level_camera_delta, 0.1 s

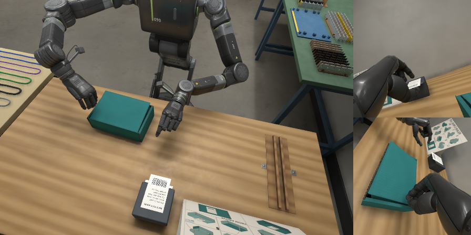R -320 631 507, 0 100 -1, 84 -1 -55, 0, tips 14 44 122, 22 52 126, 4 50 125, -12 50 122, -28 53 109. L -37 623 364, -42 58 -70, 3 78 63, 14, tips 15 -27 124, 15 -67 125, 6 -44 75, -10 -40 66, -21 -39 60. Base. Camera 762, 4 82 57, 100 -5 0

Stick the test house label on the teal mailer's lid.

R493500499501498500500t501499500i500498499m500499499r500500500l500500500 L504500446493494493500t500500500i500500500m500500500r499500500l500500500 B500500500
